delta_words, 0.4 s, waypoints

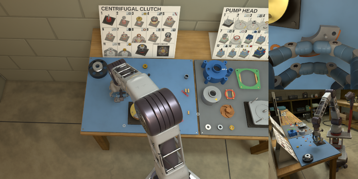R -66 1119 469, 0 100 0, -99 0 -14, 0, tips 18 -7 130, 18 7 130, -18 5 129, -18 -5 129. Base. Camera 1199, 0 92 40, 100 0 0

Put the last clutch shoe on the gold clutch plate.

R right 46 up 25 near 37 ccw 23t500514490i500478484m500479484r500521484 B500500500
